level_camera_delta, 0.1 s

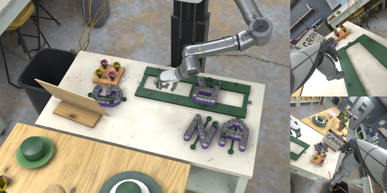R -252 992 1585, 0 100 0, -39 0 -92, 104, tips 9 -10 133, 25 112 135, 7 113 135, -11 113 131. L 39 1372 1229, -5 100 5, 97 7 -25, 44, tips 14 -21 134, 26 -81 135, 7 -81 135, -11 -44 71. Base. Camera 1460, -4 76 65, 100 5 0

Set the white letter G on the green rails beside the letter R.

R500500501500500500500 L433500500499499506500t500500500i500500500m500500500r500500500 B500500500
